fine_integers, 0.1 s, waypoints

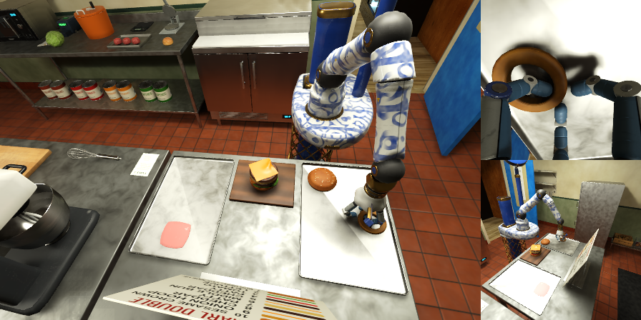R 499 122 2, 0 1 -100, -67 -74 -1, 28, tips 0 -21 132, 20 11 131, -19 11 131. Base. Camera 924 -136 755, -62 -20 -75, -19 98 -10
49856,12167,221,-29222,11302,-32,2832,0,-2119,13173,1996,1132,13140,-1940,1108,13145,0,0,0

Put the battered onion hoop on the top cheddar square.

49813,12178,-149,-29120,11264,-122,1273,0,-1434,13291,1302,743,13243,-1297,756,13252,-11,71,1
